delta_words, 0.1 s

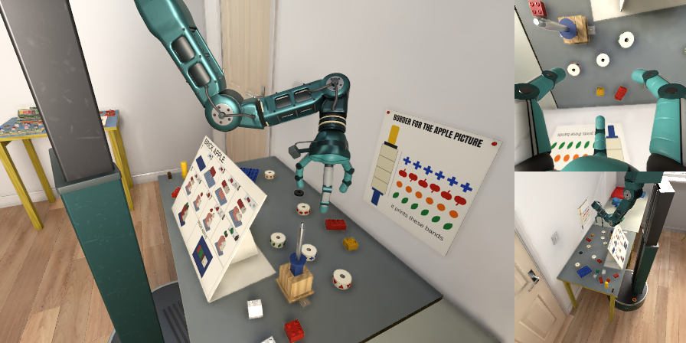R 171 338 539, 0 100 0, 18 0 98, 110, tips 0 -67 153, 54 31 153, -54 31 153. Base. Camera 1304, 1 47 88, 100 -2 0

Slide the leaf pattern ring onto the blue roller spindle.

R left 18 down 33 away 14 cw 5 close 16t500508500i491495500m509495500 B500500500
